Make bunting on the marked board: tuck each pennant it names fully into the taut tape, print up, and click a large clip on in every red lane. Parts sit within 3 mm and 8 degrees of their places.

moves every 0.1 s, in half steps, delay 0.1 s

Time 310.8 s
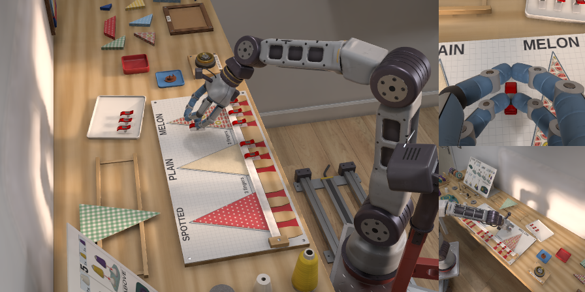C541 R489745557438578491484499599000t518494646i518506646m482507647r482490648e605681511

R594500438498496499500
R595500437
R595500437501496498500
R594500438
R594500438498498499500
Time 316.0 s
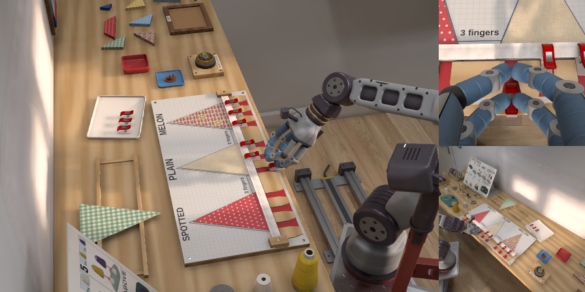C541 R536753528439578487479499598000t518493646i518507646m482508647r482490647e648691480

R458502491i500496498
R458502491
R466502493
R476502495
hold
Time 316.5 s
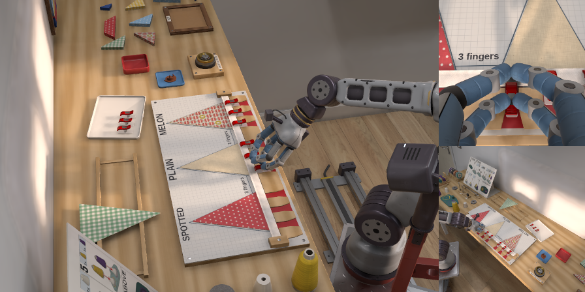C541 R526753526439578487479499598000t518493646i518506646m482508647r482490648e645688488

hold
R498502499
hold
Ri500497499m500492497
Rt500499499i500500499m500495497r500505497
R500500500t500495500i500505501m500502499r500499499
R500498500t500492500i500509500m500506499r500496499
R500496500t500493501i500508501m500507500r500495500
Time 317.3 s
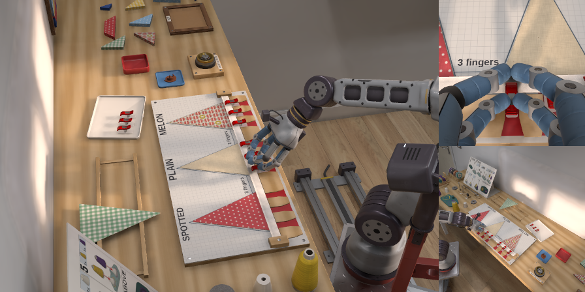C541 R525753526439578487479499598000t518492646i518507646m482508647r482490647e645688489

R502492501
R508490502m500503500
R521496503t500501500i500500501
R531502506i500499500
R529504505i500499500
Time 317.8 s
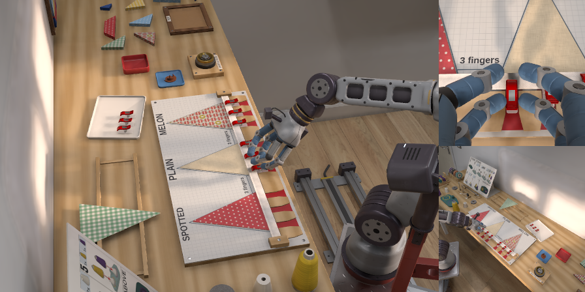C541 R527752526439578487479499598014t518485647i518515647m482515647r482486647e646689487

R521502503
R511502501t500499500
R504500500
hold
hold
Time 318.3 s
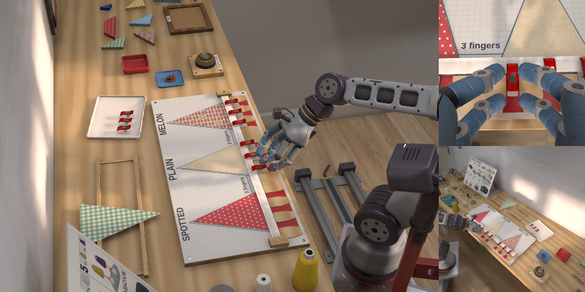C541 R532752527439578487479499598013t518485647i518514647m482515646r482486647e648691482

Rt500502500i500498500m500499500r500502500
R500506500t500505500i500494500m500495500r500506500
R500510500
R500512500501502498500t500505500i500494500m500495500r500506500
R497510501t500505500i500494500m500495500r500506500
R494506499t500505500m500495500r500505500
